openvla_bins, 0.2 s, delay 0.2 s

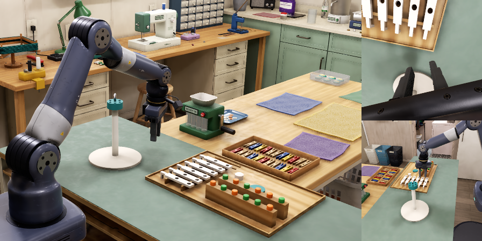R -88 51 1881, -6 90 43, -26 40 -88, 32. Base. Camera 869, 4 -94 -35

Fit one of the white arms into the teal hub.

139 150 125 122 155 138 74 128 128 128
